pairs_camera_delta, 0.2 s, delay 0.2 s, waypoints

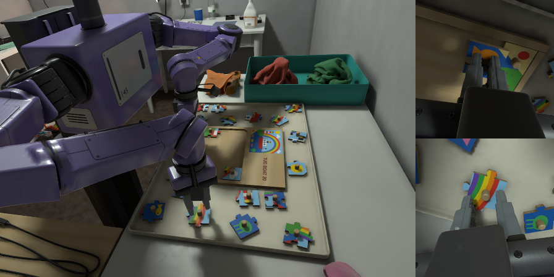R -24 158 620, 9 81 58, 92 -29 25, 30. L -50 -26 867, 10 80 59, 9 -59 80, 11. Base. Camera 534, -10 -81 -58

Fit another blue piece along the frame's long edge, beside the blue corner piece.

R: position x=+2 y=+5 z=+4 rotation rx=-0.1 ry=-0.3 rz=-0.7 | L: position x=-1 y=+5 z=+3 rotation rx=+0.1 ry=-0.3 rz=+0.0 grip=-4 | base forward=+0 left=+0 turn_left=-0.1
